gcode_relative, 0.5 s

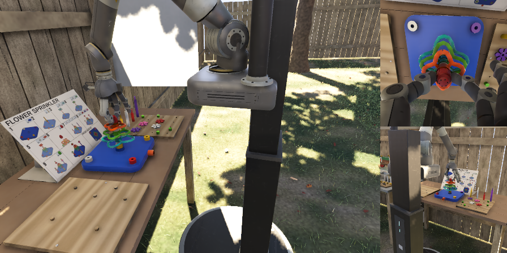R 537 87 180, 0 0 -100, 18 -98 0, 23, tips 0 -24 175, 30 95 176, 0 22 177, -30 100 175. Base. Camera -104 833 559, 32 -84 -43, -94 -33 -5

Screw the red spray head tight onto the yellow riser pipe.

G91 G1 X-0.7 Y0.3 Z-0.4 A-0.2 B0.1 C-64.0 S7.9
